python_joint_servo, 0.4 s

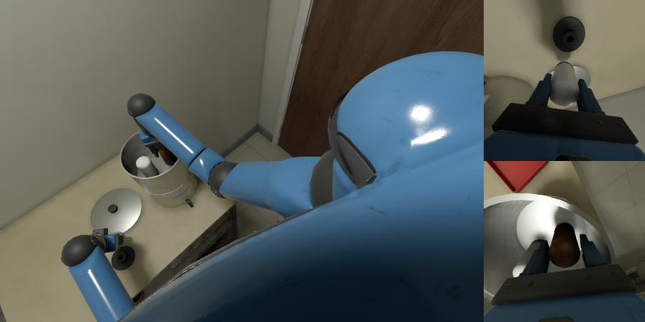R joints -14 33 76 0 -109 -148, 604 -82 263, 0 0 -100, -30 -95 0, 58. L joints 3 -7 108 0 -81 -30, 465 236 153, 34 2 -94, 43 89 18, 49. Torso joints 819. Base. Head -37 60. Camera 84 -40 948, 40 -30 -87, -61 -80 0
right.servo_j([-0.249, 0.575, 1.326, 0.002, -1.903, -2.584])
right.gripper.move(0.058)
left.servo_j([0.050, -0.131, 1.892, -0.004, -1.410, -0.524])
left.gripper.move(0.049)
torso.move(0.819)
base.move(0.000, 0.000, 0.000)
head.move(-0.650, 1.050)

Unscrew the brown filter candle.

right.servo_j([-0.248, 0.571, 1.333, 0.004, -1.904, -1.719])
left.servo_j([0.049, -0.131, 1.894, -0.004, -1.410, -0.524])
left.gripper.move(0.038)
